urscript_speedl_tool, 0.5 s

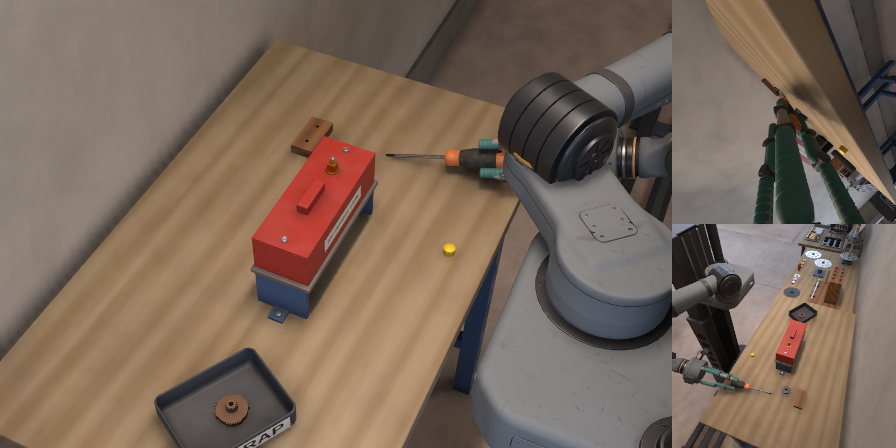R 250 1012 1061, -92 26 28, 25 96 -7, 37. Base. Camera 1059, 0 74 67, 100 0 0

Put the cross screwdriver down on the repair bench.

speedl(in_tool([0.000, 0.031, 0.001, 0.01, 0.00, 0.00]), a=5)
rq_move(159)
set_base([0.000, 0.000, 0.000])
